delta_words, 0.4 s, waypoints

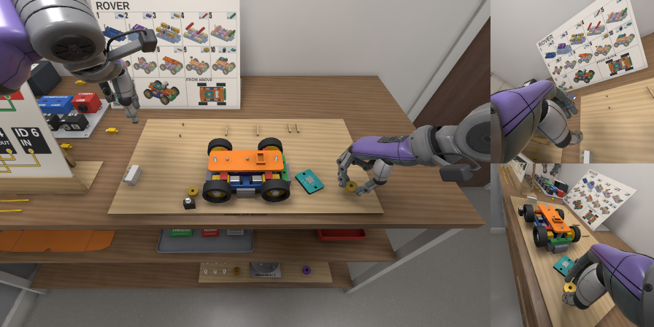R 222 389 271, -13 98 -12, -65 0 76, 17, tips 15 27 124, 24 58 126, 6 61 125, -10 40 64. L -227 280 375, 0 100 0, 41 0 -91, 31, tips 15 -24 124, 24 -69 125, 6 -70 125, -10 -40 66. Base. Head 0 50. Camera 1256, 0 77 64, 100 0 0

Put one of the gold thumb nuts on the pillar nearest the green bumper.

R left 73 up 54 away 24 cw 10 close 17t501516496i499492497m499494498r500500495 L right 0t500500500i500500500m500501500r501500500 B500500500
